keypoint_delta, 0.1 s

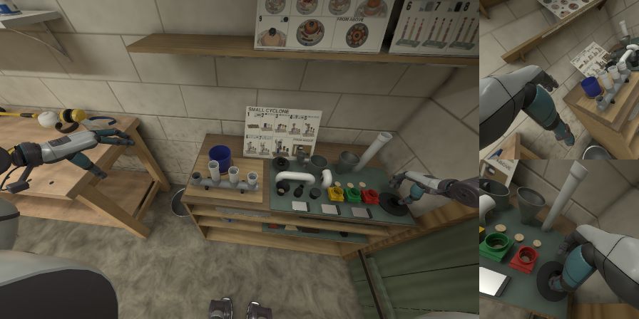R 712 639 357, 0 100 0, 20 0 98, 62, tips 21 17 153, 30 99 155, 5 99 154. L -435 419 373, 24 91 34, -54 41 -74, 119, tips 21 14 152, 30 -130 154, 6 -130 154. Base. Camera 754, 0 75 66, 100 0 0

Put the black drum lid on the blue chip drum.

R530522496498500496506500504t500500500i500500500m500501501 L500500500500500500500501500 B500500500
